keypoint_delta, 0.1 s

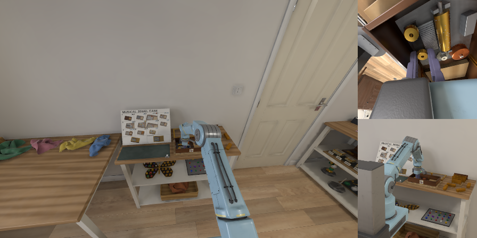R 47 698 696, -1 100 1, 11 -1 99, 19. Base. Camera 1536, 0 52 85, 100 0 0

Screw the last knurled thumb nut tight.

R496501502493500522507500477 B500500500
